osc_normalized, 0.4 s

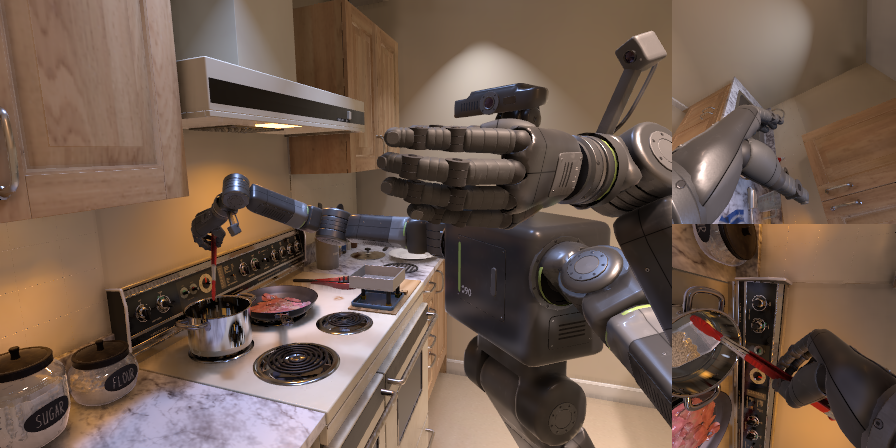R 580 -541 328, -16 -69 -70, 99 -10 -12, 5, tips 16 33 123, 21 55 125, 4 53 123, -13 52 121, -27 51 108. L 395 371 578, 83 -53 17, -55 -83 11, 96, tips 15 12 123, 21 -106 124, 4 -106 125, -13 -107 122, -28 -104 102. Base. Camera 550 687 567, -26 -95 -16, -96 27 -4

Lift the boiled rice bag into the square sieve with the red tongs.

[0.000, 0.000, 0.000, 0.000, 0.000, 0.000, 1.00, 0.000, 0.000, 0.000, -0.001, 0.000, 0.006, 0.000, 0.000, 0.000, 0.000, 0.000, 0.000, -0.008, -0.002, 0.002, 0.000, 0.000, 0.000, 0.000, 0.000, 0.000, -1.00, 0.000, 0.000, 0.000, 0.000, 0.000, 0.000, 0.000, 0.000, 0.000, 0.000, 0.000, 0.000, 0.000, 0.000, 0.000, 0.000, 0.000, 0.000]
